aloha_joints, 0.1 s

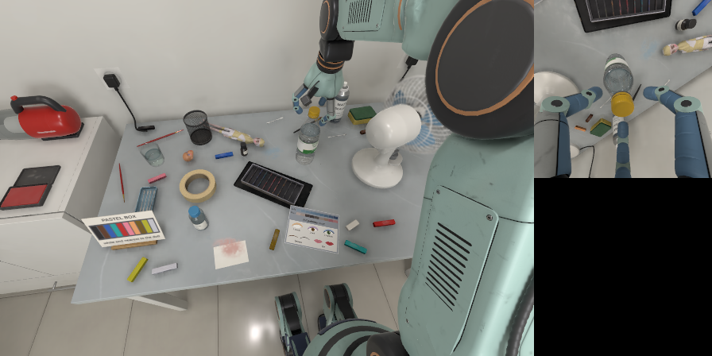R joints 3 16 86 1 57 -18, 541 -26 208, 16 -1 -99, 95 26 16, 67, tips 0 -41 147, 36 21 147, -36 21 147. Torso joints 147. Base. Head -10 56. Camera 53 198 635, 55 -10 -83, -17 -98 0
[0.052, 0.275, 1.504, 0.016, 0.997, -0.322, 0.47, 0.000, -0.041, 0.147, 0.036, 0.021, 0.147, -0.036, 0.021, 0.147, 0.147, 0.000, 0.000, 0.000, -0.176, 0.976]

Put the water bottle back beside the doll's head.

[0.052, 0.281, 1.512, 0.015, 0.982, -0.321, 0.47, 0.000, -0.041, 0.147, 0.036, 0.021, 0.147, -0.036, 0.020, 0.147, 0.147, 0.000, 0.000, 0.000, -0.176, 0.976]
